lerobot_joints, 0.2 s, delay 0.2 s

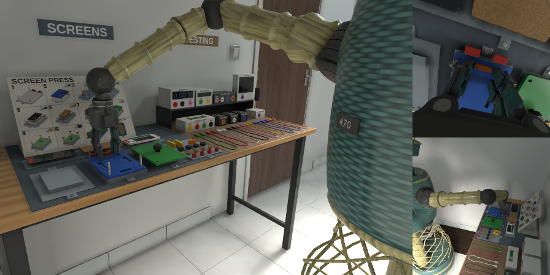R joints 123 55 32 98 -74 -59 84, 730 -466 38, 0 0 -100, -82 -57 0, 43. Torso joints 622. Base. Camera 487 412 349, -10 -95 -29, -99 10 3
{"j1.pos": 123.2, "j2.pos": 55.1, "j3.pos": 31.7, "j4.pos": 98.4, "j5.pos": -73.9, "j6.pos": -58.9, "j7.pos": 84.3, "grip.pos": 38, "t1.pos": 622.1, "forward.pos": 0.0, "left.pos": 0.0, "turn_left.pos": 0.0}

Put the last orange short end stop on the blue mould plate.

{"j1.pos": 129.8, "j2.pos": 59.7, "j3.pos": 30.2, "j4.pos": 102.2, "j5.pos": -75.0, "j6.pos": -63.5, "j7.pos": 84.0, "grip.pos": 38, "t1.pos": 622.8, "forward.pos": 0.0, "left.pos": 0.0, "turn_left.pos": 0.0}
